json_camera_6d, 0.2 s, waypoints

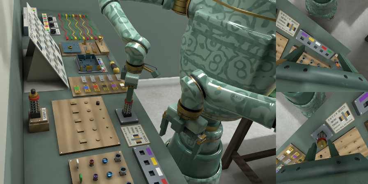R -33 15 1013, -15 81 57, -11 55 -82, 37. L 120 157 772, -15 81 56, 68 50 -53, 110. Base. Camera 688, 15 -81 -56
{"right": {"position": [-0.033, 0.015, 1.013], "rotation": [0.982, 0.190, -0.008, -0.114, 0.554, -0.825], "gripper": 0.037}, "left": {"position": [0.120, 0.157, 0.772], "rotation": [0.713, -0.305, 0.631, 0.685, 0.496, -0.534], "gripper": 0.110}, "base": [0.000, 0.000, 0.000]}

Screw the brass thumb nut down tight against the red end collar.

{"right": {"position": [-0.034, 0.015, 1.013], "rotation": [0.940, -0.055, 0.337, 0.304, 0.581, -0.755], "gripper": 0.037}, "left": {"position": [0.120, 0.157, 0.772], "rotation": [0.713, -0.305, 0.631, 0.685, 0.496, -0.534], "gripper": 0.110}, "base": [0.000, 0.000, 0.000]}
